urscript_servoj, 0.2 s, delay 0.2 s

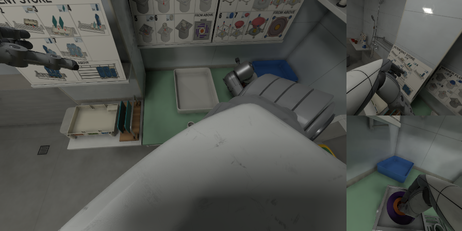R joints -18 30 29 93 -6 -82 106, 238 -793 111, 24 -19 -95, -58 -81 1, 0, tips 17 41 134, 17 62 135, 7 49 68, -11 46 61. L joints 148 59 -99 144 -114 56 -4, 403 -20 634, 27 -76 -59, -94 -34 0, 104, tips 9 10 133, 25 -112 135, 7 -113 135, -11 -113 131. Torso joints 921. Base. Camera 100 -46 780, 35 -32 -88, -67 -74 0
servoj([-0.3061, 0.5208, 0.5064, 1.6282, -0.1001, -1.4271, 1.8468]) # right
rq_move(255) # right
set_thumb([0.017, 0.041, 0.134]) # right
set_index([0.017, 0.062, 0.135]) # right
set_middle([0.007, 0.049, 0.068]) # right
set_ring([-0.011, 0.046, 0.061]) # right
servoj([2.5837, 1.0377, -1.7270, 2.5123, -1.9975, 0.9757, -0.0746]) # left
rq_move(0) # left
set_thumb([0.009, 0.010, 0.133]) # left
set_index([0.025, -0.112, 0.135]) # left
set_middle([0.007, -0.113, 0.135]) # left
set_ring([-0.011, -0.113, 0.131]) # left
set_torso([0.921])
set_base([0.000, 0.000, 0.0000])

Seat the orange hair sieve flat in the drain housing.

servoj([-0.3029, 0.5141, 0.4991, 1.6096, -0.1138, -1.4102, 1.8552]) # right
set_thumb([0.018, 0.053, 0.131]) # right
set_index([0.019, 0.052, 0.131]) # right
set_middle([0.007, 0.048, 0.068]) # right
set_base([0.000, 0.000, 0.0003])
